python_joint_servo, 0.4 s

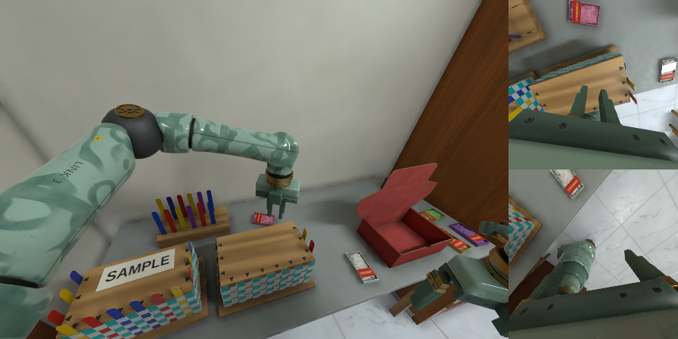R joints 115 68 -109 131 -117 102 -150, 357 -282 1038, 0 0 -100, 0 -100 0, 110. L joints 111 18 -111 88 131 -89 92, 501 72 1023, 0 0 -100, 2 -100 0, 22. Torso joints 353. Base. Camera 145 27 1410, 80 25 -55, 30 -95 0
right.servo_j([2.015, 1.189, -1.903, 2.292, -2.040, 1.780, -2.617])
right.gripper.move(0.110)
left.servo_j([1.930, 0.322, -1.932, 1.534, 2.286, -1.554, 1.612])
left.gripper.move(0.022)
torso.move(0.353)
base.move(0.000, 0.000, 0.000)

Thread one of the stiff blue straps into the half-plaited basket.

left.servo_j([1.892, 0.517, -1.885, 1.582, 2.245, -1.636, 1.249])
